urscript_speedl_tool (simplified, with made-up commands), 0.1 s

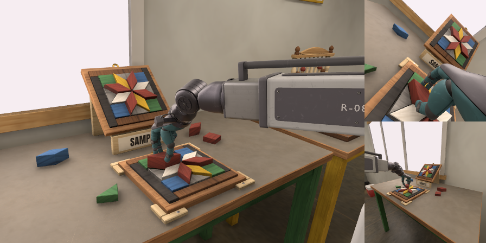R -43 365 722, 0 100 2, -58 -1 81, 33, tips 15 21 122, 24 69 123, 6 69 123, -8 29 64, -17 31 56. Base. Camera 1281, 2 34 94, 100 -5 0

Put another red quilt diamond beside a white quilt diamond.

speedl(in_tool([-0.001, -0.001, 0.019, 0.00, 0.00, 0.00]), a=5)
rq_move(204)
set_thumb([0.000, 0.000, 0.000])
set_index([0.000, 0.000, 0.000])
set_middle([0.000, 0.000, 0.000])
set_ring([0.000, 0.000, 0.000])
set_little([0.000, 0.000, 0.000])
set_base([0.000, 0.000, 0.00])
